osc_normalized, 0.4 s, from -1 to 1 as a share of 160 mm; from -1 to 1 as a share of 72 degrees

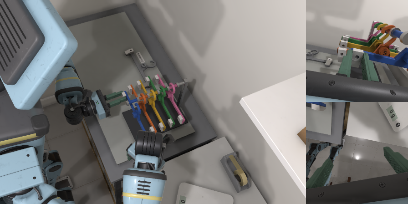R 376 -301 1080, 0 1 -100, 43 -90 -1, 110. L 440 52 965, 100 1 1, 1 -100 0, 20. Base. Camera 188 -583 2072, 28 43 -86, 90 -42 8

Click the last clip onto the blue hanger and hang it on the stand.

[0.000, 0.000, 0.000, 0.000, 0.000, 0.000, -1.00, -0.006, 0.145, 0.040, 0.001, 0.006, 0.000, 0.99, 0.000, 0.000, 0.000]
